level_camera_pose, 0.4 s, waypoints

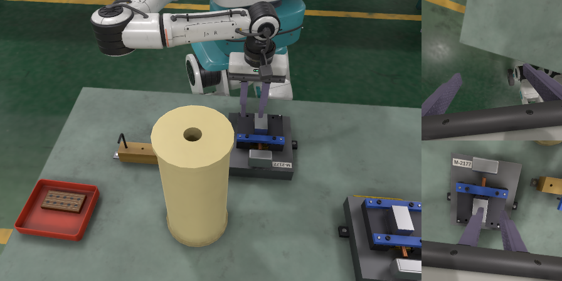R 108 653 655, 1 100 0, -100 1 9, 34. L 606 496 810, 0 100 0, -94 0 -34, 128. Base. Camera 790, 0 76 65, 100 0 0
R527663414501600500400501509034 L652624453500600500406500466128 B500500500

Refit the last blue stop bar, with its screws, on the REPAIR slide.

R492667399500600500400500509034 L651624453
